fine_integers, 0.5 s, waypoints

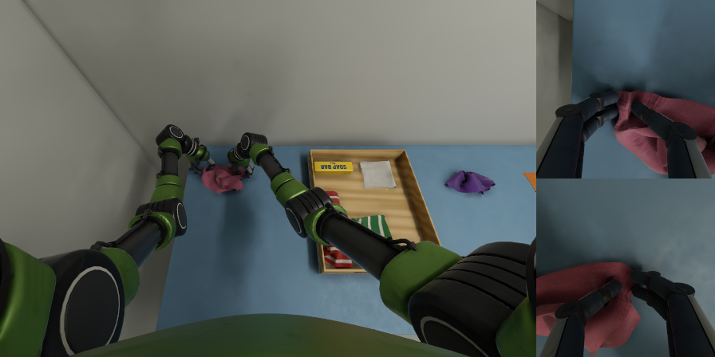R 610 114 16, 0 -2 -100, -21 -98 2, 12, tips 0 -14 143, 12 15 145, -12 15 145. L 630 285 16, 0 3 -100, 13 -99 -3, 16, tips 0 16 144, 12 -17 147, -12 -18 146. Base. Head 0 60. Camera 99 1 866, 49 0 -87, 0 -100 0
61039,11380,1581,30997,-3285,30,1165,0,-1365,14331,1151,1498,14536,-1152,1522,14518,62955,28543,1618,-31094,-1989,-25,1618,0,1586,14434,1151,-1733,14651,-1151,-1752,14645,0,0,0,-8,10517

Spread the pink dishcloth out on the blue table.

61087,11456,1180,30900,-3275,28,0,0,-566,14200,1151,732,14411,-1152,655,14369,62965,28332,1197,-31023,-1981,-8,0,0,781,14146,1151,-814,14325,-1152,-821,14324,-5,19,1,-20,10513
